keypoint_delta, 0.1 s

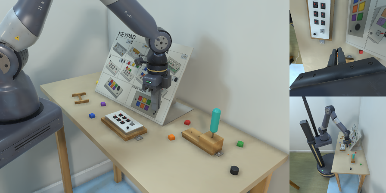R 43 409 788, 0 100 0, 48 0 88, 6. Camera 1308, 1 43 90, 100 -1 0

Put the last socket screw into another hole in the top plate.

R449497522504500503491500499
